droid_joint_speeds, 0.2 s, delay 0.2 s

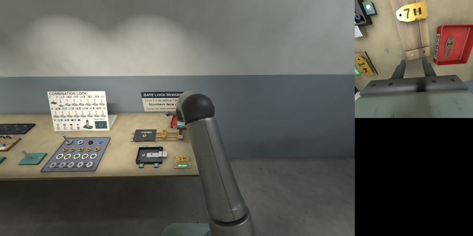R joints -20 47 -11 83 13 44 98, 656 134 88, 12 3 -99, 99 -8 12, 45. Torso joints 530. Camera 17 151 750, 76 1 -65, 1 -100 0

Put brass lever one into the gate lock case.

[-0.12, -0.43, 0.06, 0.84, -0.11, -0.26, 0.02, 0.56, -0.001]
